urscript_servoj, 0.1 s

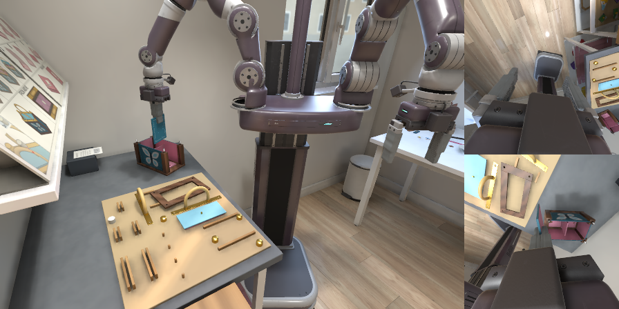R joints 94 9 30 107 2 34 -76, 41 -525 278, 2 -1 -100, -34 -94 0, 3. L joints -4 12 23 100 0 45 4, 426 163 325, 0 0 -100, 0 -100 0, 94. Torso joints 825. Base. Camera 923 -259 578, -89 2 -45, 1 100 1
servoj([1.6415, 0.1632, 0.5170, 1.8658, 0.0372, 0.5858, -1.3280]) # right
rq_move(247) # right
servoj([-0.0663, 0.2035, 0.3989, 1.7519, 0.0003, 0.7891, 0.0661]) # left
rq_move(0) # left
set_torso([0.825])
set_base([0.000, 0.000, 0.0000])

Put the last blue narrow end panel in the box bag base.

servoj([1.7925, 0.1532, 0.5151, 1.8761, 0.0087, 0.5962, -1.3157]) # right
rq_move(255) # right
servoj([-0.0671, 0.2029, 0.3991, 1.7525, -0.0001, 0.7883, 0.0671]) # left
set_base([0.000, 0.000, 0.0003])
